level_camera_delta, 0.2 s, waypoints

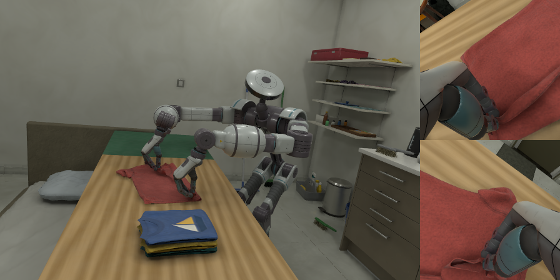R -230 512 1455, 33 94 6, -92 34 -20, 0, tips 20 48 154, 30 62 155, 4 59 154. L -32 515 1179, 32 94 12, 88 -34 34, 0, tips 22 -46 154, 31 -63 155, 7 -59 154. Base. Camera 551, 3 22 97, 99 -11 0

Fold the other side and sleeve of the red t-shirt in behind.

R495501498t506538483i498475488m503490494 L497501499t504464483i497523488m500510494 B500500500
